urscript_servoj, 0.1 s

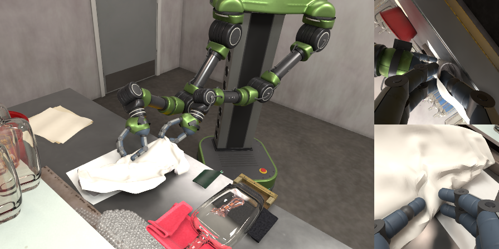R joints 52 32 90 50 -102 32, 602 -651 781, 81 -31 -50, -9 -91 40, 17, tips 0 -23 143, 12 11 144, -12 11 144. L joints -62 48 55 -24 -61 -22, 506 -522 791, 39 -89 -23, 49 41 -76, 0, tips 0 10 149, 12 -5 149, -12 -1 147. Torso joints 335. Camera 1350 -570 1403, -83 13 -55, 11 99 7
servoj([0.9048, 0.5522, 1.5649, 0.8766, -1.7826, 0.5571]) # right
rq_move(220) # right
set_thumb([0.000, -0.023, 0.143]) # right
set_index([0.012, 0.011, 0.144]) # right
set_middle([-0.012, 0.011, 0.144]) # right
servoj([-1.0851, 0.8438, 0.9556, -0.4186, -1.0586, -0.3822]) # left
rq_move(255) # left
set_thumb([0.000, 0.010, 0.149]) # left
set_index([0.012, -0.005, 0.149]) # left
set_middle([-0.012, -0.001, 0.147]) # left
set_torso([0.335])

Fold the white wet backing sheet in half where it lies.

servoj([0.8903, 0.5593, 1.5240, 0.8364, -1.6998, 0.5343]) # right
rq_move(255) # right
set_thumb([0.000, -0.008, 0.140]) # right
set_index([0.012, 0.010, 0.144]) # right
set_middle([-0.012, 0.011, 0.143]) # right
servoj([-1.0912, 0.8024, 1.0374, -0.4039, -1.1067, -0.4085]) # left
set_thumb([0.000, -0.017, 0.134]) # left
set_index([0.012, 0.014, 0.138]) # left
set_middle([-0.012, 0.014, 0.138]) # left
